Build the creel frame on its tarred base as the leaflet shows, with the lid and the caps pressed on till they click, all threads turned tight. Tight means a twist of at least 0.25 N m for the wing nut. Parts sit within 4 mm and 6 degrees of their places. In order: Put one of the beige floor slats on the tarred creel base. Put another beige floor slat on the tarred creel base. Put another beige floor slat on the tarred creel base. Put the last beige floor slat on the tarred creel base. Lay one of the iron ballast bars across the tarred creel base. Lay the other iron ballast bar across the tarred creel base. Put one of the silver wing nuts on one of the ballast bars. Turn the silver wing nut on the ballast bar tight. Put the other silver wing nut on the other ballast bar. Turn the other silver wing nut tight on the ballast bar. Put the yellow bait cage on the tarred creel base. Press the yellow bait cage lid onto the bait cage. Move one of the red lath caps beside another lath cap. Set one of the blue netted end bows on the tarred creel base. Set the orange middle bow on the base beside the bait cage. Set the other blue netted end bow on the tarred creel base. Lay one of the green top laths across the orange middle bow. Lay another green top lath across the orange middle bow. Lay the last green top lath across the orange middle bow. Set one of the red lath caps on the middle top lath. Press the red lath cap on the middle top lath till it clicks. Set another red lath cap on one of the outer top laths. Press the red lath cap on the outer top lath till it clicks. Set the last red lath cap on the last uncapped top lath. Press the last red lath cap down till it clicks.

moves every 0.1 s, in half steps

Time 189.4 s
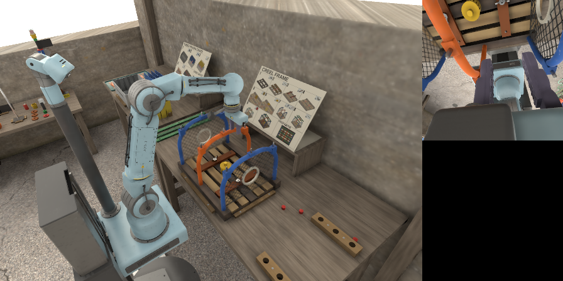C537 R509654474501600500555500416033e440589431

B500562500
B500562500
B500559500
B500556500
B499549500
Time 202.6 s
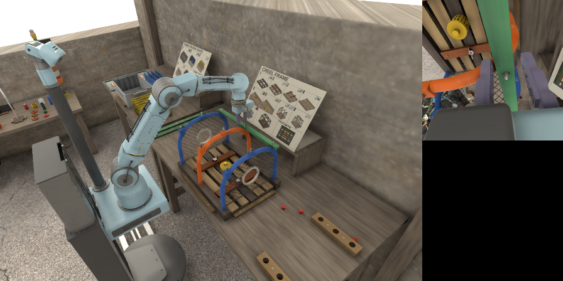C537 R520668508501600498584500555032e448606472

R492438538500506500500
R481456564500512500500
R471480587500520500500
R463500599500526500500
R458512595500530500500
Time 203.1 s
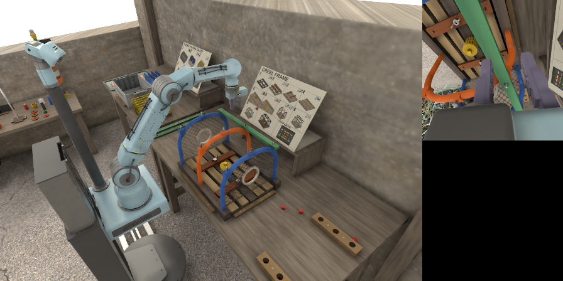C537 R513661529501600498592500539032e446607482

R455518590500532500500
R452522592500532502500
R449526591500532502500
R448528585500532500500
R446528583500532500500
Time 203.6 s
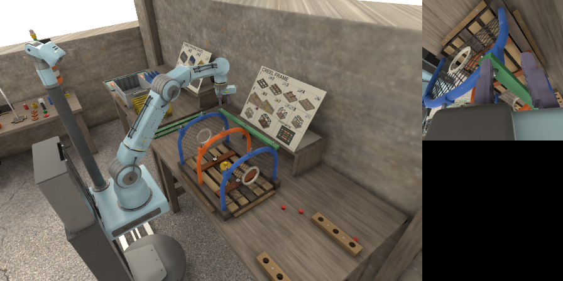C537 R500667553500600498600500509032e443611495

R444532583500530500500
R442536582502532500500
R441536578502532500500
R439538576500532500500
R439540576500532500500
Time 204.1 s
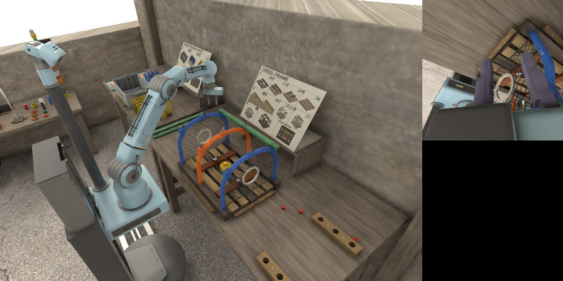C537 R485676573500600499598500482032e437616509

R439542574500532500500
R438544570500532500500
R438546568500530500500
R435548567500532500500
R437550564500532500500
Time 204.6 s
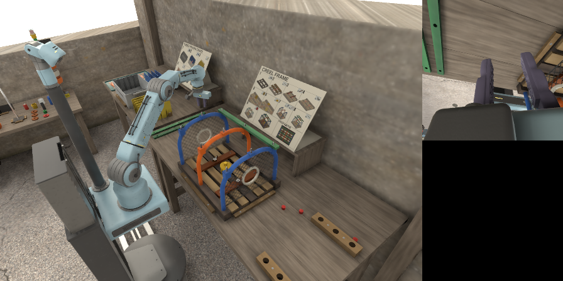C537 R466690595500600499587500451032e429625523

R435554563500532500500
R434556559502532500500
R436558554502530500500
R435564550500532500500
R437570548500532500500
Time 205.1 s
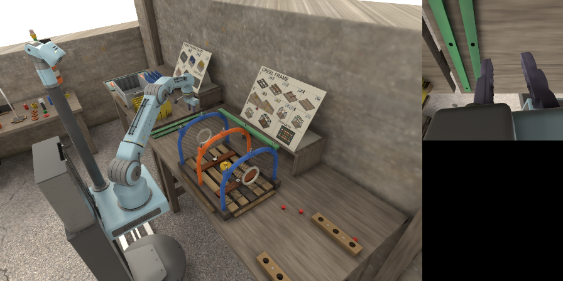C537 R448707610500600500568500427032e420636535

R440574542500528500500
R445578535500524500500
R457580525500518500500
R468578517500512500500
R485560508
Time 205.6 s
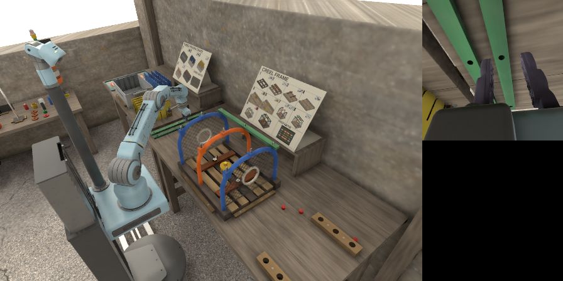C537 R436728618500600500554500416032e413649544

R494542503
R500520500
hold
hold
R503512504
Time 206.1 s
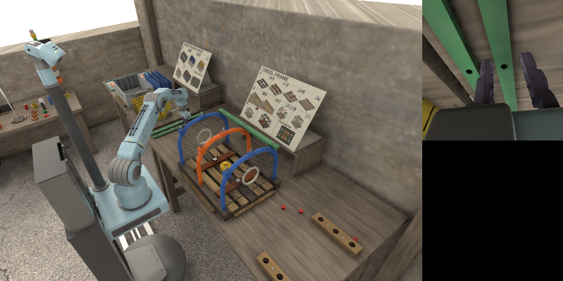C537 R436732618500600500554500416032e413652545

R505524507
R503530506
R500524502
R502514498
R503504495
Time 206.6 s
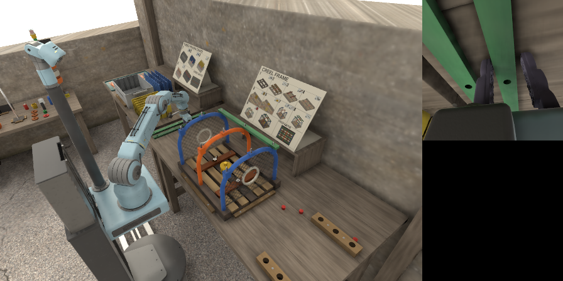C537 R437738619500600500554500416032e414657546

hold
hold
R500502500500500500468
hold
hold
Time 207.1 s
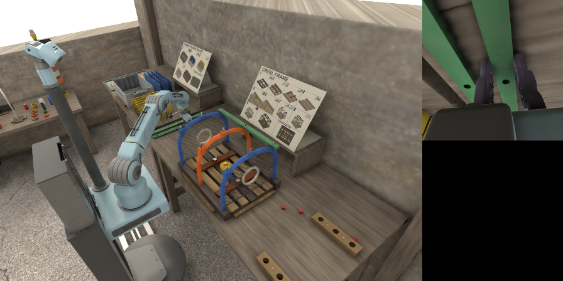C537 R437738618500600500554500416024e414656546

hold
hold
R500500500
hold
hold
R500482500
